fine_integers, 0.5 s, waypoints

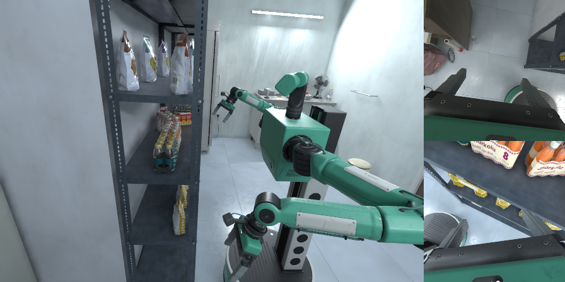R 364 -451 1108, 54 17 -82, 56 -81 19, 110. L 396 534 948, 39 0 -92, -1 -100 0, 110. Base. Camera 514 988 1518, -7 -92 -38, -100 5 6
36368,-45072,110819,28267,9714,9317,10995,39618,53406,94767,-30774,117,-6275,11000,0,0,0

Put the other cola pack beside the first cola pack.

36439,-45392,110664,28276,9713,9329,10995,39675,53135,94905,-30748,123,-6261,11000,1468,-9557,15
